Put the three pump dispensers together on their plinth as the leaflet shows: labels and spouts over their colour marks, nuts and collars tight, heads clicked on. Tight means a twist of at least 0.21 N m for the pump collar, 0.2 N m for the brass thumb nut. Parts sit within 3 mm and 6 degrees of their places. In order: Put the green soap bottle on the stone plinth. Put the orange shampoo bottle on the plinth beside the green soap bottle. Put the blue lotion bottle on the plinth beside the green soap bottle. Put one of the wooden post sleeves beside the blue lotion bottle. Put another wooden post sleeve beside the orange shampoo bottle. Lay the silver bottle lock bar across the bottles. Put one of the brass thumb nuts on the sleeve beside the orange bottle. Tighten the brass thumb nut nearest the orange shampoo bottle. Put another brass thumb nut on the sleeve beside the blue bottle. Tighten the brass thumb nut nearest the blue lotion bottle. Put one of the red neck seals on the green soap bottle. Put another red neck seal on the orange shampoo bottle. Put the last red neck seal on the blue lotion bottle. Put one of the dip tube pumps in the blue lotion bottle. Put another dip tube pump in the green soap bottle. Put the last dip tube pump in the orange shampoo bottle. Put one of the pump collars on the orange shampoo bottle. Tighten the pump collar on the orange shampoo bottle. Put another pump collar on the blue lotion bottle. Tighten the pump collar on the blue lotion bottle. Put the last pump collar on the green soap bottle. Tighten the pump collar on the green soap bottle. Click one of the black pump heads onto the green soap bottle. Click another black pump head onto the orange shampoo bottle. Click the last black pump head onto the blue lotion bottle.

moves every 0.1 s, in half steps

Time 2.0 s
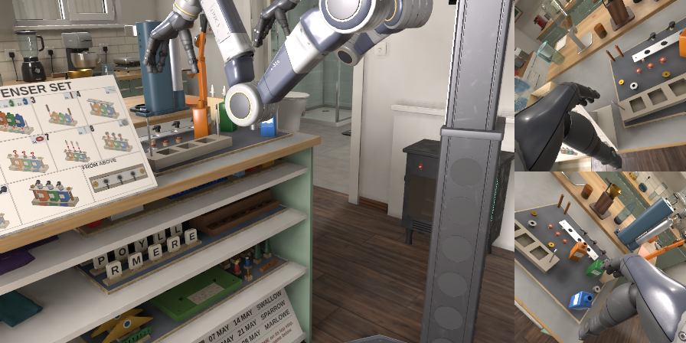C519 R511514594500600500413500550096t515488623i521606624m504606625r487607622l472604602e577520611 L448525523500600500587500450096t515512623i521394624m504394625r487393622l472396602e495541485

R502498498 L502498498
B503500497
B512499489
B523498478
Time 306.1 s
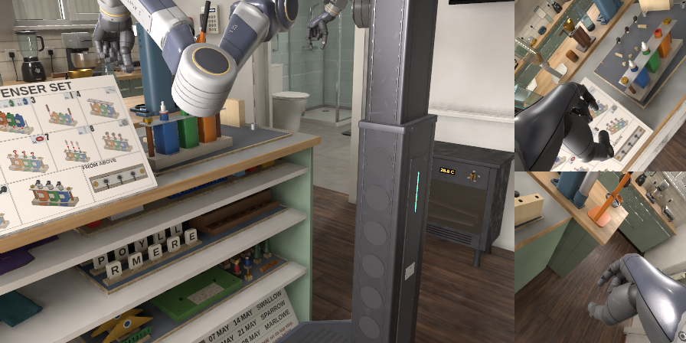C519 R559523700500600500419500558018t515524624i515570626m507543574r490540566l479539559e619501627 L426525494500600500543500410022t517479606i516427608m506457574r490460566l478461560e476522427

hold
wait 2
R500498498
hold
R500498496
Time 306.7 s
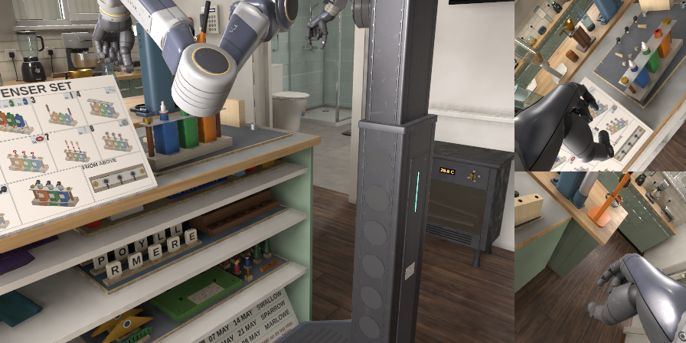C519 R559522700501600500419500558018t515524624i515570626m507543574r490540566l479539559e619501627 L426525494500600500543500410022t517479606i516427608m506457574r490460566l478461560e476522427

hold
hold
hold
R505498487500492502500
R512500475500484502500
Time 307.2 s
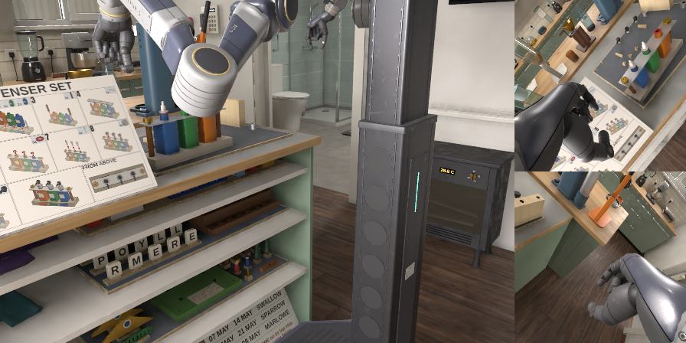C519 R559522699500600500418500557018t515524624i515570626m507543574r490540566l479539559e620502627 L425525494500600500543500410022t517479606i516427608m506457574r490460566l478461560e476522427

R520502458500474500500
R525504447498466500500
R526502441498462500500e522510482
R526504441500462500500e524510480
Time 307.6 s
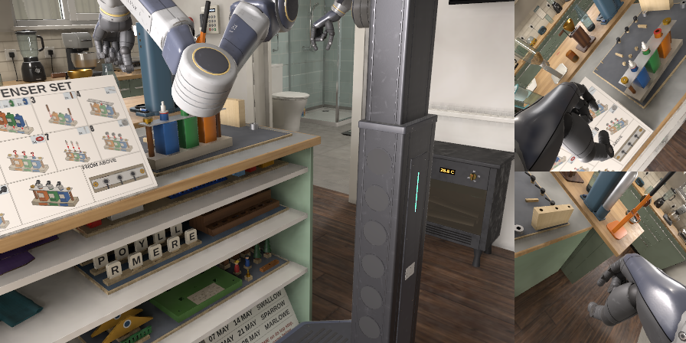C519 R563523689500600500407500536018t515524624i515570626m507543574r490540566l479539559e624505623 L426525494500600500543500410022t517479606i516427608m506457574r490460566l478461560e476522427

R528504441500462500500
R526504441498460500500
R526504441498460500500
R528504441500462500500
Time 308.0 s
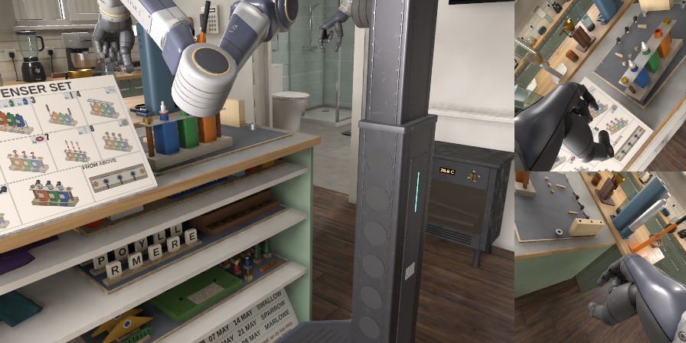C519 R568524678500600500401500511018t515524624i515570626m507543574r490540566l479539559e628508619 L426525494500600500543500410022t517479606i516427608m506457574r490460566l478461560e476522427

R526502441500462498500e516506482
R526502441498462498500e515502485
R526504441498462500500e517498484
R526504441498460500500e524486480
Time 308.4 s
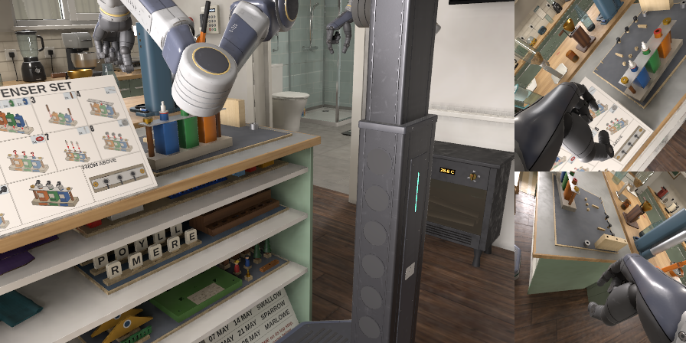C519 R575525664500600500402500478018t515524624i515570626m507543574r490540566l479539559e632510615 L426525494500600500543500410022t517479606i516427608m506457574r490460566l478461560e476522427

R528502441498460500500e530474475
R528504441500462500500e528476475
R526504441500462500500e526476475
R526504441498462500500e526466475
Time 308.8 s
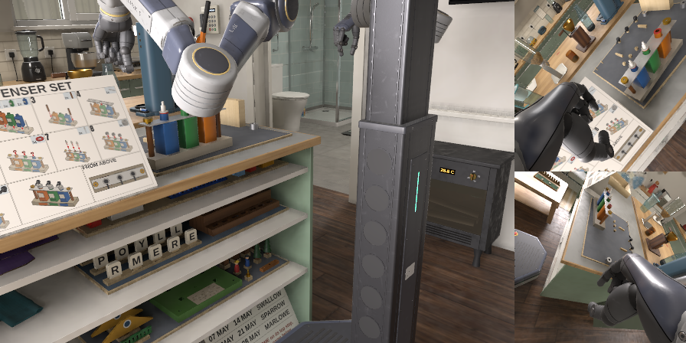C519 R580526651500600501413500450018t515524624i515570626m507543574r490540566l479539559e639505609 L426525494500600500543500410022t517479606i516427608m506457574r490460566l478461560e476522427

R526502441498462500500e526460473
R525502443500464500500e525460469
R522502454500472500500e518468476
R515502468498480500500e511480485
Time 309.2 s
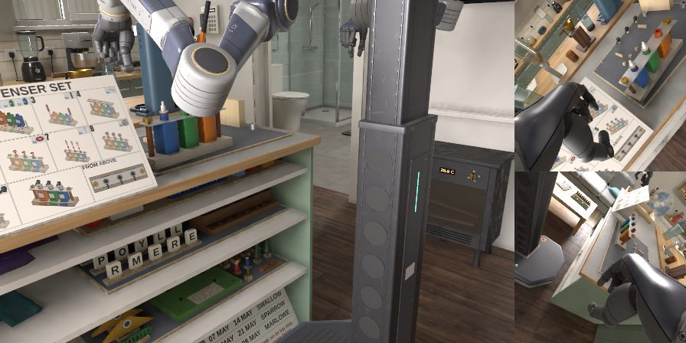C519 R585527640500600501429500430018t515524624i515570626m507543574r490540566l479539559e644497603 L425525494500600500543500410022t517479606i516427608m506457574r490460566l478461560e476522427

R509502485498490500500
hold
hold
R500498498500500500500
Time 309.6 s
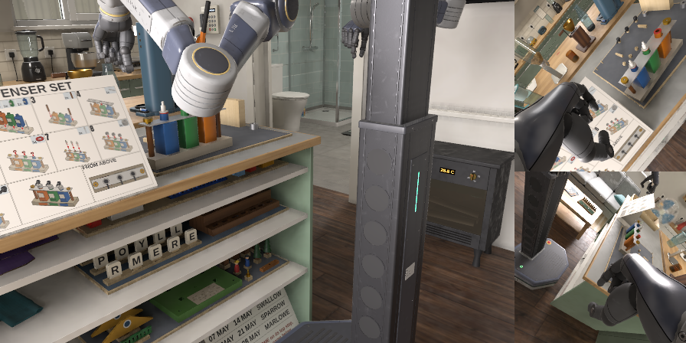C519 R586527638500600500432500427018t515524624i515570626m507543574r490540566l479539559e644496602 L425525494500600500543500410022t517479606i516427608m506457574r490460566l478461560e476522427

hold
L501502490500508500500e495514511
L500506482500516500500e492526517
L499510474500526500500e495520513
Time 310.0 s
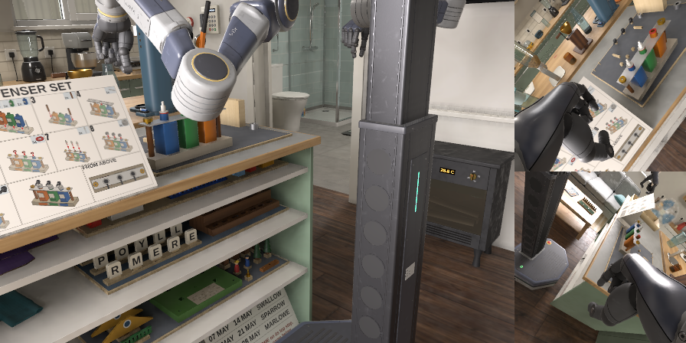C519 R586527638500600500432500426018t515524624i515570626m507543574r490540566l479539559e644496602 L426525493500600500539500408022t517479606i516427608m506457574r490460566l478461560e475525429

L499512468500534500500
L499512466500538500500
L501512464500538500500
L501512464500538500500e497488494
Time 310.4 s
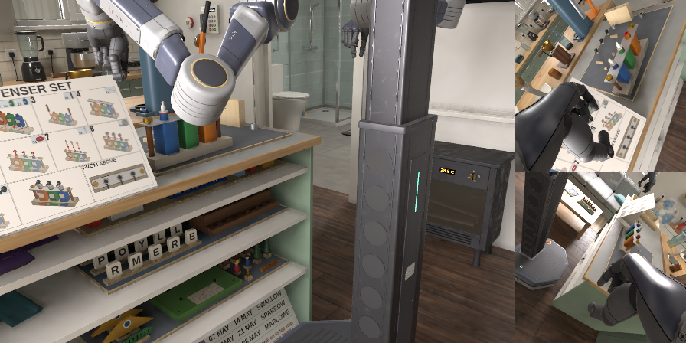C519 R586527638500600500432500426018t515524624i515570626m507543574r490540566l479539559e644496602 L425528485500600500512500401022t517479606i516427608m506457574r490460566l478461560e475526430

L499512466500536500500e497480490
R502500500 L499512464500536500500e493484495
L501512464500538500500e490488501
L499512466500538500500e490482497
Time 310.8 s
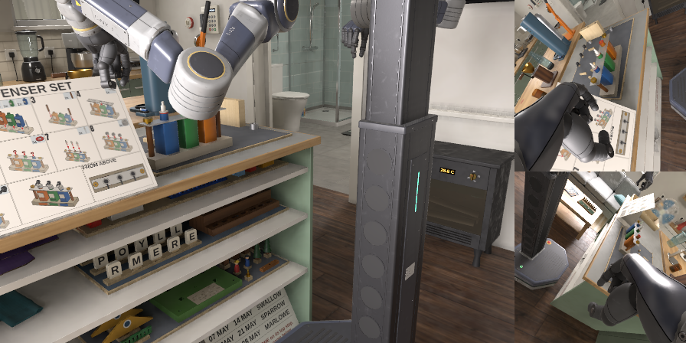C519 R586527638500600500432500426018t515524624i515570626m507543574r490540566l479539559e644496602 L425531478500600501483501401022t517479606i516427608m506457574r490460566l478461560e474523429

L499512466498536500500e496464484
L501512464498536500500e504448476
R502498498 L501512464500536500500e506440475
L501512464500536500500e500436480
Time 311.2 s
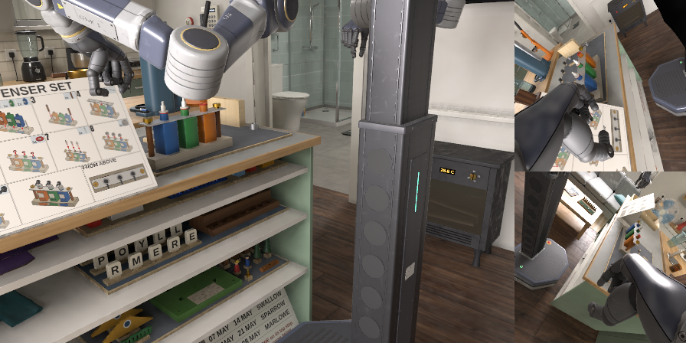C519 R586527638500600500432500426018t515524624i515570626m507543574r490540566l479539559e644496602 L424534471500600500457500410022t517479606i516427608m506457574r490460566l478461560e474513425

L499512464500538500500e496432484
L499512466500538500500e491434491
L499512466500536500500e489434495
L501512466500536500500e488438499
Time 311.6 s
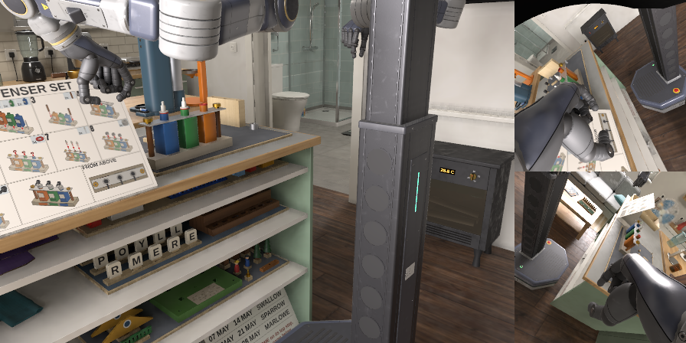C519 R586527638500600500432500426018t515524624i515570626m507543574r490540566l479539559e644496602 L424537463500600500433500425022t517479606i516427608m506457574r490460566l478461560e473499423

Re500502500 L501512466500538500500e488438503
L499512466500538500500e487442507
L499512466500536500500e483446512
L501512464500536500500e487454511
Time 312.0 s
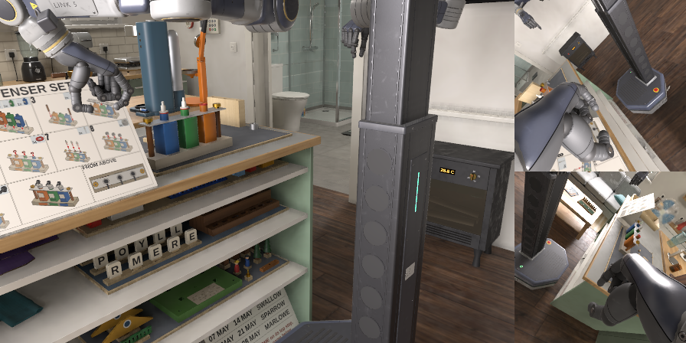C519 R586527638500600500432500426018t515524624i515570626m507543574r490540566l479539559e644496602 L423540456501600500415501447022t517479606i516427608m506457574r490460566l478461560e470486424

L501512466500536502500e487462511
L499510472500530500500e489470511
L500508480500522500500e491480509
L501502490500512500500
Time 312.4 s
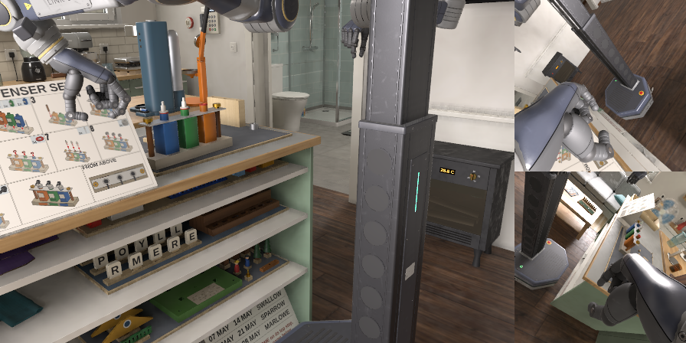C519 R586527638500600500432500426018t515524624i515570626m507543574r490540566l479539559e644496602 L423542450501600500406501467022t517479606i516427608m506457574r490460566l478461560e467480426

hold
hold
B500499500
B500493500
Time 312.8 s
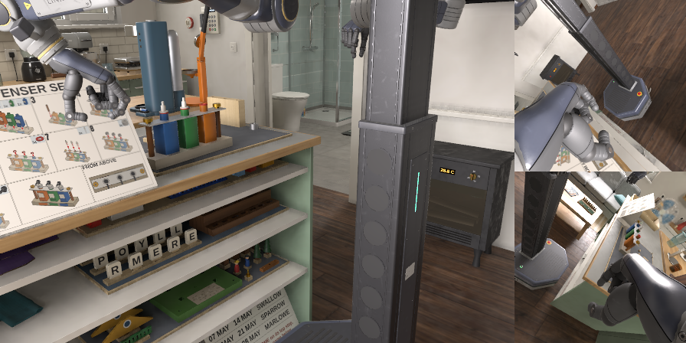C519 R586527638500600500432500426018t515524624i515570626m507543574r490540566l479539559e644496602 L423542449501600500405501469022t517479606i516427608m506457574r490460566l478461560e467480426

B499482500
B499468500
B498457501
B498448501
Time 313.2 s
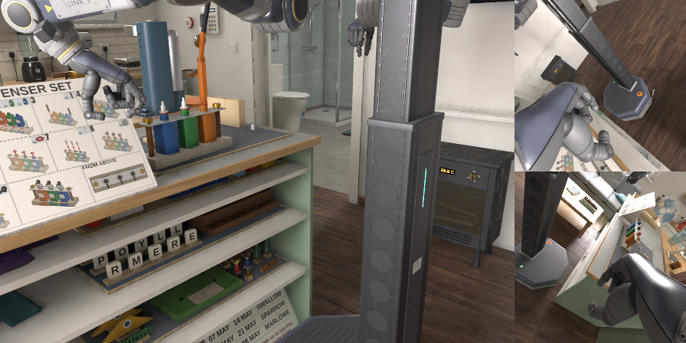C519 R594527646500600500432500426018t515524624i515570626m507543574r490540566l479539559e653496611 L432543457501600500405501468022t517479606i516427608m506457574r490460566l478461560e477479435

B498443501
B498440500
B498442500
B498446501
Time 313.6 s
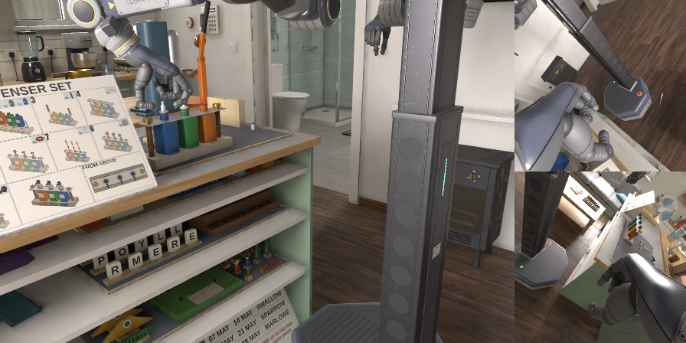C519 R614527664500600500432500426018t515524624i515570626m507543574r490540566l479539559e672496628 L451542475501600500405500468022t517479606i516427608m506457574r490460566l478461560e495480452

B498453501
B498462501
B499474500
L495504492 B500488500
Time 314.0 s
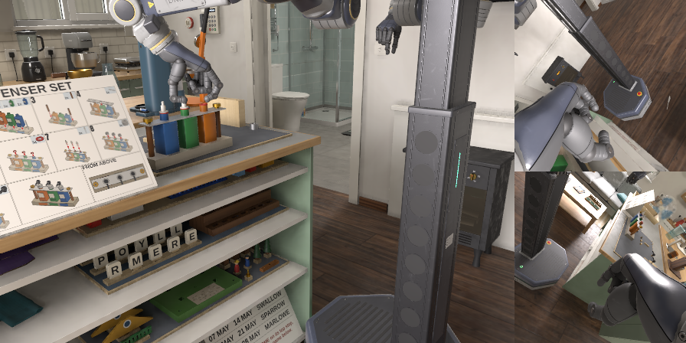C519 R627528676499600499433499426018t515524624i515570626m507543574r490540566l479539559e684496640 L465541487500600500405500468022t517479606i516427608m506457574r490460566l478461560e508480463

B497498501
B491504505
B483506510
B476508515
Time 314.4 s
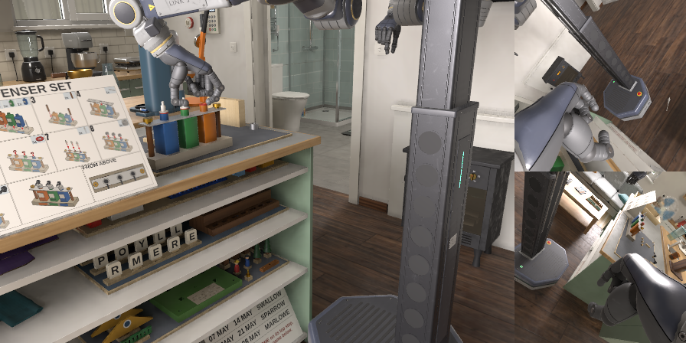C519 R625527673500600500434500425018t515524624i515570626m507543574r490540566l479539559e685496638 L466543482501600500406501467022t517479606i516427608m506457574r490460566l478461560e511480459

L512494495500500502500 B468509519
L508496497 B460511523
B454513527
B449515531
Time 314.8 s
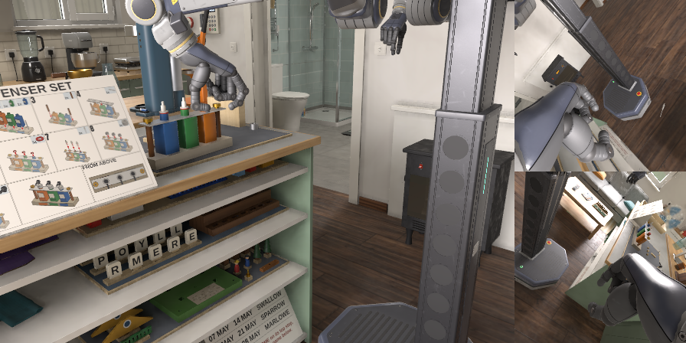C519 R627527660500600500439499421018t515524624i515570626m507543574r490540566l479539559e688496629 L481542458500600500408500460022t517479606i516427608m506457574r490460566l478461560e527479438

B444517534
B440518536
B437518537
B434518539
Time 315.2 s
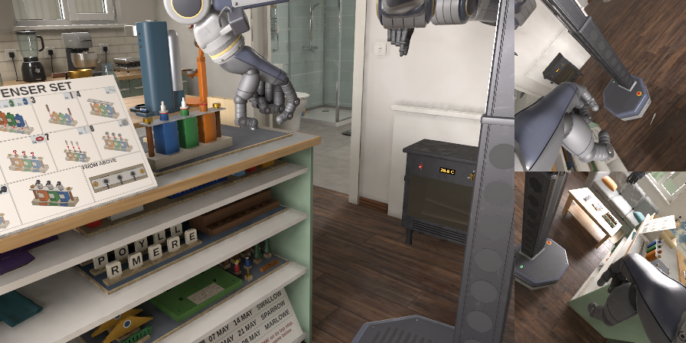C519 R628527639500600500448500415018t515524624i515570626m507543574r490540566l479539559e692496615 L504542422501600500413500451022t517479606i516427608m506457574r490460566l478461560e553480408

L504498502 B432519540
B432519540
B433519539
B435519539
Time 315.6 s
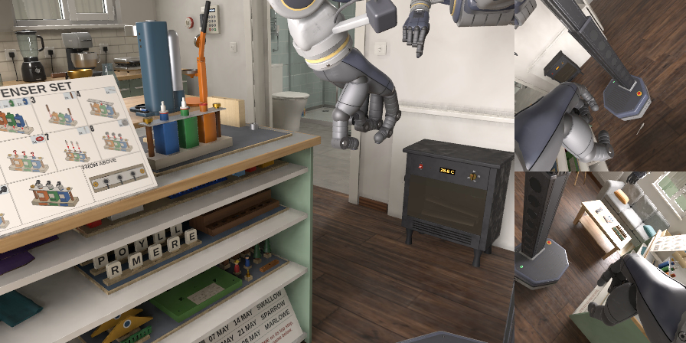C519 R633527615500600500459500409018t515524624i515570626m507543574r490540566l479539559e700496600 L537542385500600500420500440022t517479606i516427608m506457574r490460566l478461560e586480377

B438518538
B441517535
B445516532
B450514529
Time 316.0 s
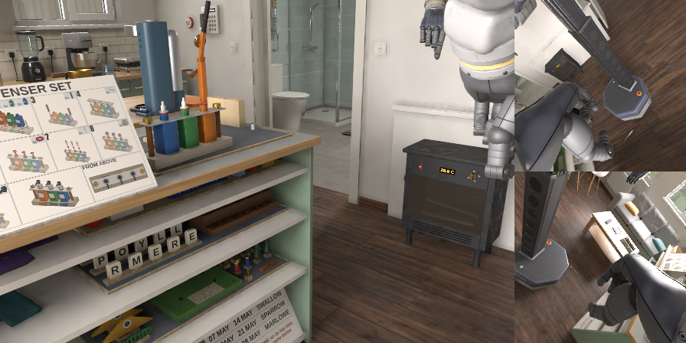C519 R640527595500600500469500405018t515524624i515570626m507543574r490540566l479539559e707496587 L569542356500600500427500432022t517479606i516427608m506457574r490460566l478461560e619480354

B457512526
B463511522
B470510518
B478507513
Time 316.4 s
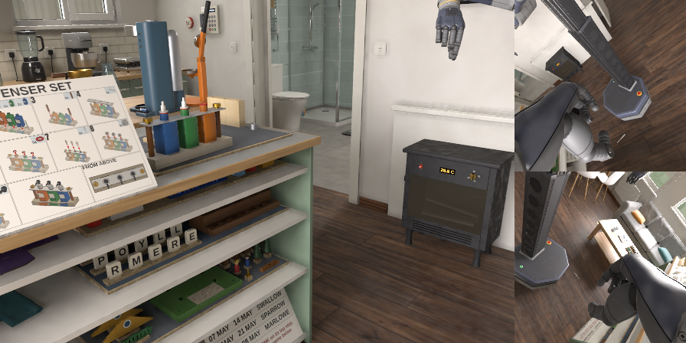C519 R646527583500600500475500403018t515524624i515570626m507543574r490540566l479539559e713496579 L592542339500600500431500427022t517479606i516427608m506457574r490460566l478461560e641480341

B486504509
B493502504
hold
hold
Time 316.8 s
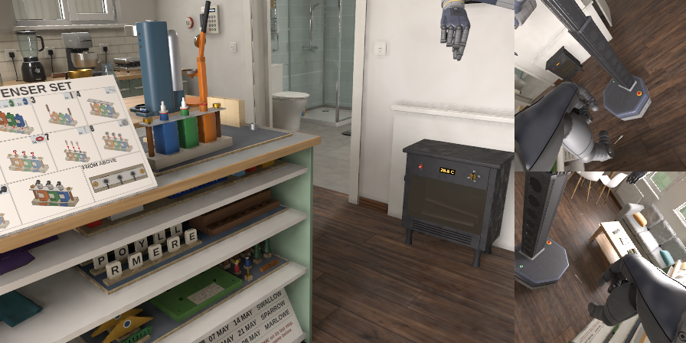C519 R647527580500600500477500403018t515524624i515570626m507543574r490540566l479539559e715496578 L597542336500600500433500426022t517479606i516427608m506457574r490460566l478461560e646480338

hold
hold
hold
hold
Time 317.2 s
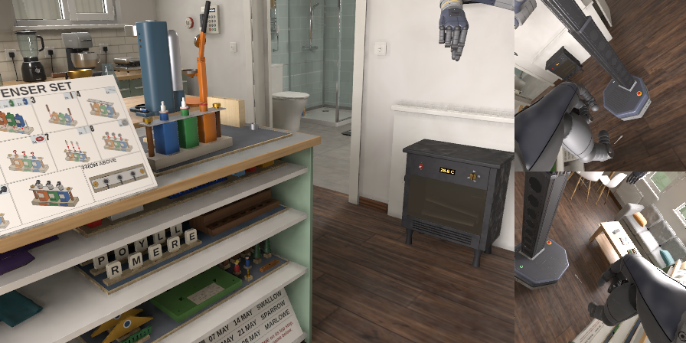C519 R646527580500600500477500403018t515524624i515570626m507543574r490540566l479539559e715496578 L596542336500600500433500426022t517479606i516427608m506457574r490460566l478461560e646480338

hold
hold
hold
Lt500501503i499498504
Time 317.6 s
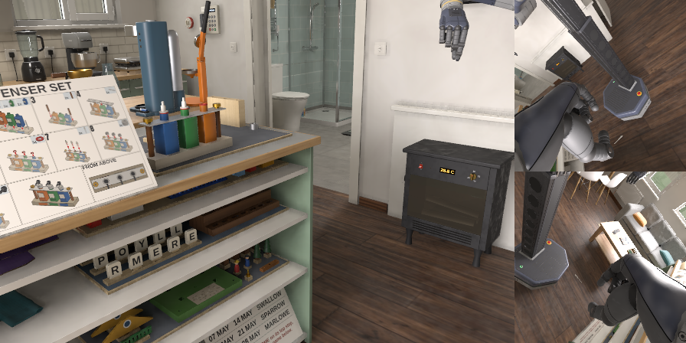C519 R646527580500600500477500403018t515524624i515570626m507543574r490540566l479539559e715496578 L596542336500600500433500426022t517479606i516427608m506457574r490460566l478461560e646480338

Lt501508511i498489512
Lt502519517i498477516
Lt499528514i500475512
Lt499524506i501480503
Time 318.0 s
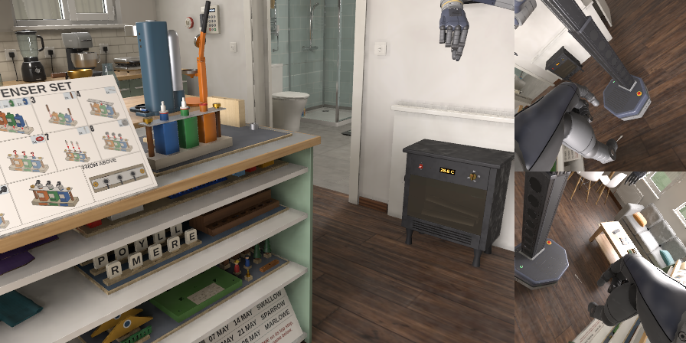C519 R646527580500600500477500403018t515524624i515570626m507543574r490540566l479539559e715496578 L596542336500600500433500426051t518497623i514404625m506457574r490460566l478461560e646480338

Lt498515500i501490499
Lt498506499
hold
Lt499501500
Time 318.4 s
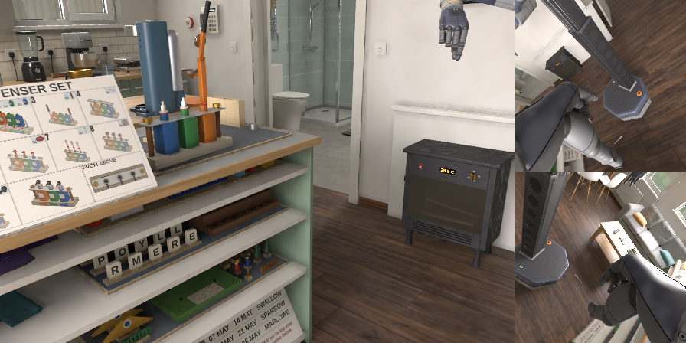C519 R646527580500600500477500403018t515524624i515570626m507543574r490540566l479539559e715496578 L596542336500600500433500426071t515511623i515395624m506457574r490460566l478461560e646480338

hold
L500504504t500488501i500507501
L500512516502500502500i500512501e500490502
L495528533503498506500t500486501i500512501e500478504
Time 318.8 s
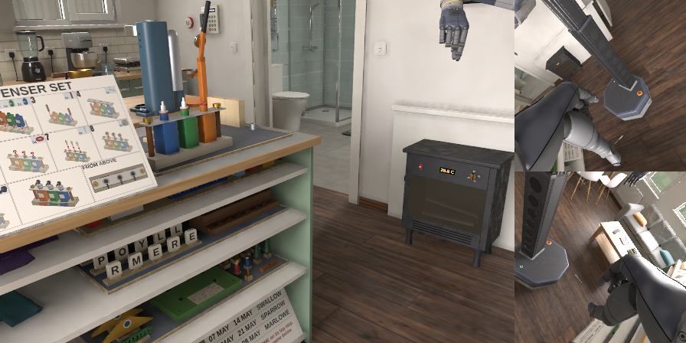C519 R646527580500600500477500403018t515524624i515570626m507543574r490540566l479539559e715496578 L596544338500600501433500426060t515504625i515402626m506457574r490460566l478461560e646479338

L491546551505496510500i500508499e502488502
L488558567507496511500t500495499i500509500e506512497
L489564575507494513500t500490500i500512500e512530495
L487566576507494513500t500489500i500512500e512538495
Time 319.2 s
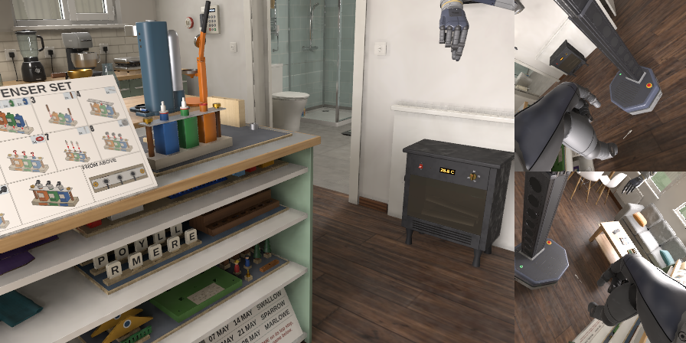C519 R646527580500600500477500403018t515524624i515570626m507543574r490540566l479539559e715496578 L593556352492600504435498424043t515494625i515415626m506457574r490460566l478461560e647480338

L487568576507496513500t500490500i500510500e508542495
L487568578507496513500t500491500i500511500e504546496
L485566578509494513500t500491500i500505500e500552496
L485566576509494513500t500491500i500506500e496552498
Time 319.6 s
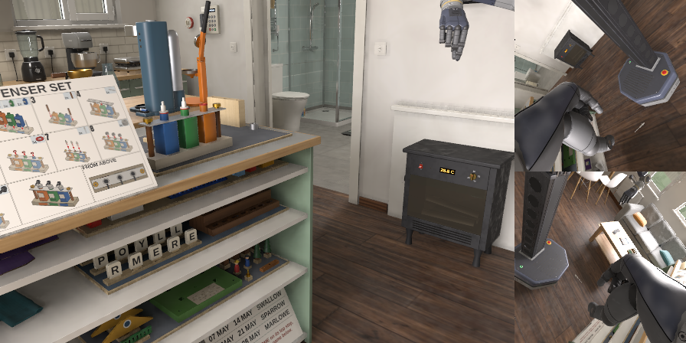C519 R646527580500600500477500403018t515524624i515570626m507543574r490540566l479539559e715496578 L589571369483598510438497421025t515482625i515428626m506457574r490460566l478461560e648490337

L487568576509496511500t500498499i500506499m500500499l501500499
L487568578509496511500t500499500i500503500m500499500l501500500
L485566576507496513500t500497499i500503499
L485568576507496513500t501492499i501506499m500500498r500499498l500500498e487560511
